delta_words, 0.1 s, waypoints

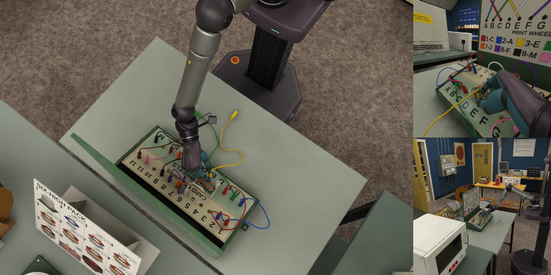R 0 1274 298, 49 77 -41, -27 -32 -91, 1, tips 15 36 124, 16 58 125, 7 45 63, -10 43 56, -22 42 51. Base. Camera 2192, -1 95 32, 100 1 0

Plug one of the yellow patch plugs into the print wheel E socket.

R down 2 close 1t502514495i502486495m500500500r500499500l500500500 B500501500
